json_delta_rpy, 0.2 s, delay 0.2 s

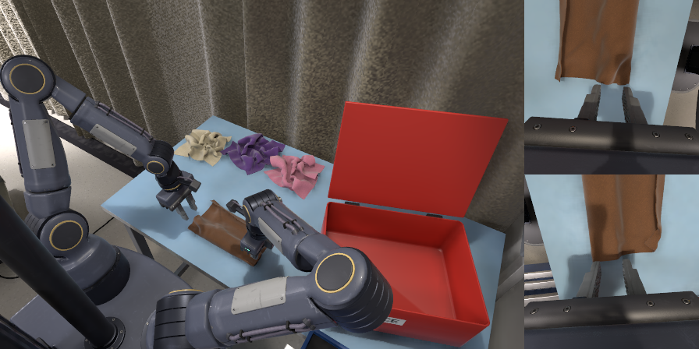R 353 -174 64, 9 11 -99, 100 2 9, 30. L 347 75 64, 9 -17 -98, -100 -1 -9, 30. Base. Camera -55 -451 868, 58 38 -72, 55 -84 0

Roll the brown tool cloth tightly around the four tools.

{"right": {"position": {"x": 1.0, "y": 2.0, "z": -2.4}, "rotation": {"roll": -0.3, "pitch": 1.0, "yaw": 0.0}}, "left": {"position": {"x": 1.1, "y": -1.5, "z": -2.3}, "rotation": {"roll": 0.9, "pitch": 0.5, "yaw": 0.0}}}
